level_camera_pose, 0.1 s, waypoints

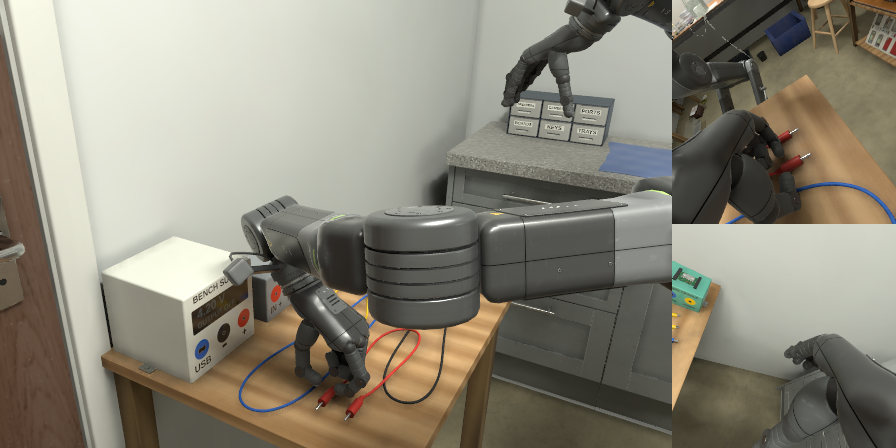R 351 197 1002, 0 100 0, -66 0 75, 96, tips 15 -12 123, 21 106 124, 4 106 125, -13 107 122, -28 104 102. L -4 491 603, -6 99 -12, -87 1 49, 10, tips 18 -29 106, 18 -64 108, 6 -44 75, -10 -40 66, -21 -39 60. Base. Camera 501, 0 39 92, 100 -1 0
R588549500500600500434500575096t500500500i500500500m500500500r500500500l500500500 L499623401494599488413501549010t500500500i500500500m500500500r500500500l500500500 B500500500

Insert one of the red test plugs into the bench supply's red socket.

L499626401493599488413500549003t500495500i500505500
